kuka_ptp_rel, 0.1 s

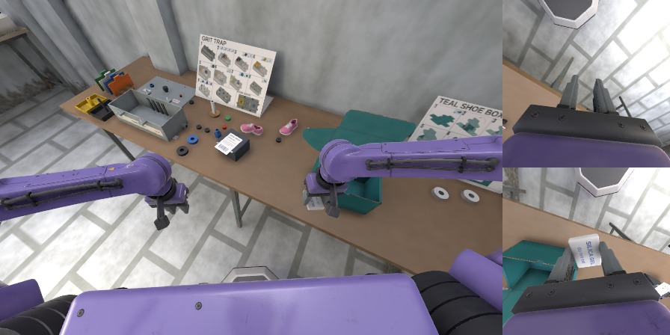R joints 136 57 35 138 -63 -75 89, 349 -211 1002, 0 0 -100, 0 100 0, 49. L joints 109 67 58 138 -69 -89 96, 347 211 982, 1 0 -100, 0 100 0, 30. Torso joints 832. Base. Head -3 56. Camera 121 -2 1536, 56 -3 -83, -5 -100 0

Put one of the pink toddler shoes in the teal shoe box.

R: PTP_REL {A1 -0.03, A2 -0.05, A3 0.03, A4 -0.03, A5 0.02, A6 0.02, A7 0.00}
R: GRIP(38.8)
L: PTP_REL {A1 -0.01, A2 0.02, A3 0.00, A4 -0.03, A5 0.00, A6 0.01, A7 -0.05}
SET_base({forward 9.9, left -0.3, turn_left -3.67})
